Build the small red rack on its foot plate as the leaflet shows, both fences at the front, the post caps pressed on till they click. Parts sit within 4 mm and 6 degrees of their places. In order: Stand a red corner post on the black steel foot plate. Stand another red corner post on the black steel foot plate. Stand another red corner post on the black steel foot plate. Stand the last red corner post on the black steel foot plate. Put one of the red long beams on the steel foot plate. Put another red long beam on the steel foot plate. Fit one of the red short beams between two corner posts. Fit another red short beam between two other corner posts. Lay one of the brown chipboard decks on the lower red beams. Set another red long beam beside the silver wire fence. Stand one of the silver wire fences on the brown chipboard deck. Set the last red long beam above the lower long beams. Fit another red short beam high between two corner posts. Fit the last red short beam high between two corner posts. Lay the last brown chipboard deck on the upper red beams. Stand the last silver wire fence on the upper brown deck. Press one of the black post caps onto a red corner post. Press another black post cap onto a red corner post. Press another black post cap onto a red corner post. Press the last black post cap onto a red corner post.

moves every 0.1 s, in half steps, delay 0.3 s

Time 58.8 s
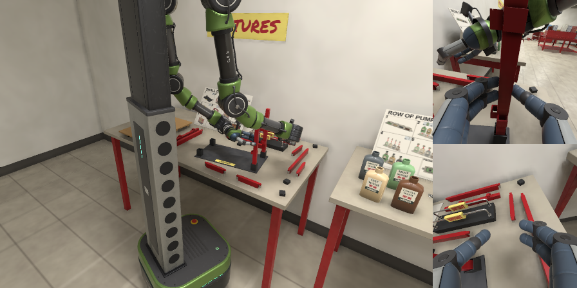C527 R599653565542560568577517438043t500469645i512530646m488529646e516581495 L550649546587519455454500411014t500516645i512486646m488486646e445582583

L496500499t500482492i500515493m500516493
Lt500495498i500505498m500505498
Lt500501500i500499500m500499500
Lt500502500i500498500m500498500
L498498501t500503500i500497500m500497500
L496496501t500504500i500496500m500496500
L485494507t500512500i500488500m500488500
L469492514
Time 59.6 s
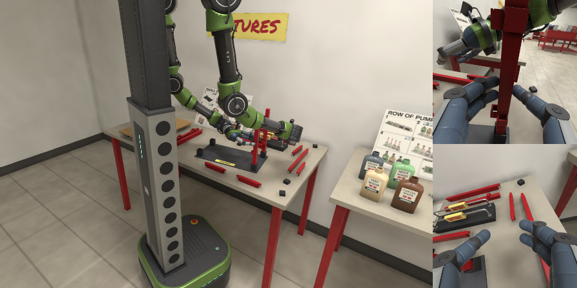C527 R599653565542560568577517438043t500469645i512530646m488529646e516581495 L550650546587519455454500411019t500519645i512483646m488483646e444582583

L451490523t500507500i500491500m500491500
R503494495501502502500 L437486532501500502500
R531476473498518513500 L440476541499496511500
R564456445496534525500 L451468548497494524500
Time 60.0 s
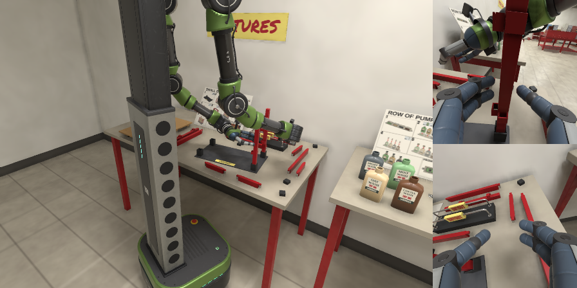C527 R599653565542560568577517438043t500469645i512530646m488529646e516581495 L548649547587519455454500411040t500530645i512473646m488473646e440582582

R589440424494546534500 L466458551498490539500
R598432415496552537500 L480452553497486547500
R601428412496554539500 L493448555497484556500
R601428410496556539500 L499444555497482560500
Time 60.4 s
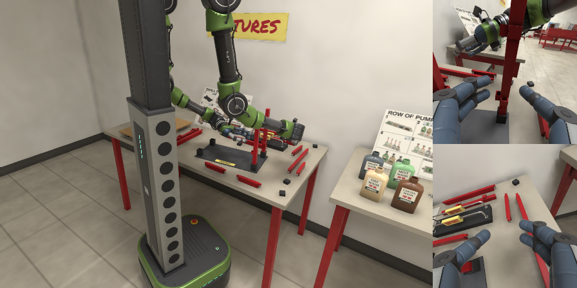C527 R605649560544564563568522430043t500469645i512530646m488529646e516581495 L539645554586526457456496410043t500530645i512470646m488470646e428581580

R599426410496556539500 L506442555498480564500
R597426411496556537500 L506440555498478564500
R593426412496556537500 L507440554501478565500
R590426415495556535500 L507438553501478565500
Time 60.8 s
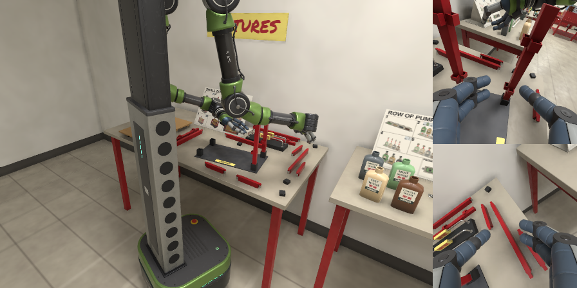C527 R621639545545576547538532413043t500469645i512530646m488529646e521580494 L538638563578551463467483407043t500530645i512470646m488470646e423581577

R585426419497556535500 L509438552501476567500
R578428424497556535500 L509436552503474566500
R568430431499554534500 L508436550503474566500
R558430439499556534500 L506436549502474565500
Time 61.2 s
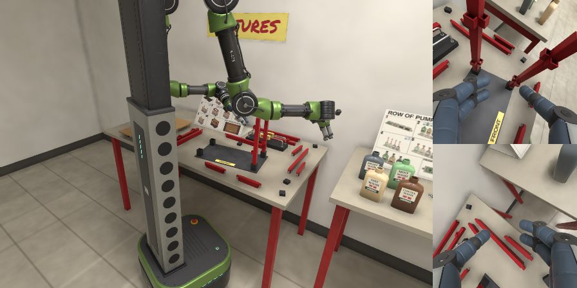C527 R637627531540586532503534406043t500469645i512530646m488529646e530578493 L539629572558576471486474404043t500530645i512470646m488470646e428581579

R541432451498556532500 L506436549504474564500
R525434462497556530500 L505436547504474564500
R510442473498550526500 L503444541504476558500
R499454484498542520500 L500454532504480545500
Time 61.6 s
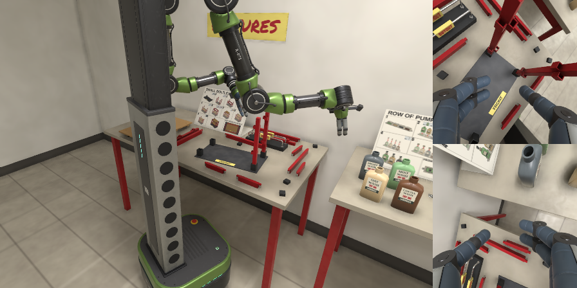C527 R648617520531593520468530410043t500469645i512530646m488529646e539574492 L540619580531593478509474404043t500530645i512470646m488470646e441582583

R495468491500528513500 L498470520503488528500
hold
L497492503
hold
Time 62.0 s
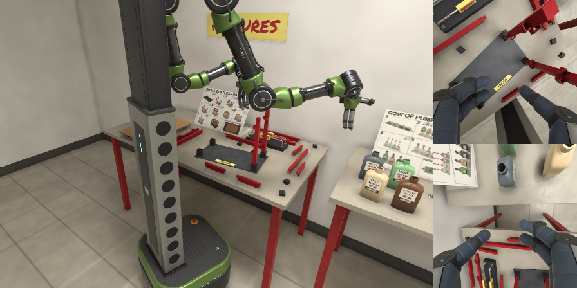C527 R650608515522597512442523422043t500469645i512530646m488529646e542573492 L540611587504598483528482406043t500530645i512470646m488470646e454581587

hold
hold
B500501503
B500506512
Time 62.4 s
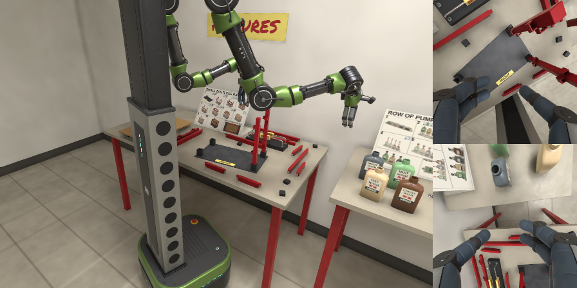C527 R650607515520597512438522425043t500469645i512530646m488529646e542573492 L540609587500599483530484406043t500530645i512470646m488470646e455581587

B500512524
R494496506 B499519537
R492494509497500499500 B499524548
B499529558
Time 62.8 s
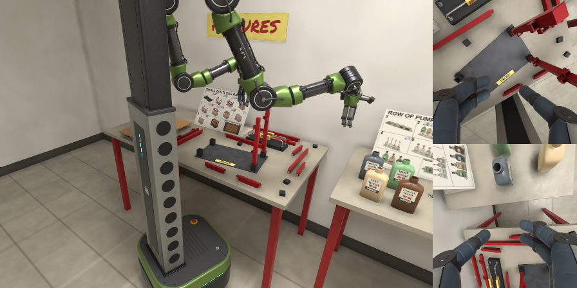C527 R649607520520597513440522423043t500469645i512530646m488529646e542573498 L538609590501599484532484407043t500530645i512470646m488470646e451581590

B499533566
B498536571
R497498497 B497537574
B497537576
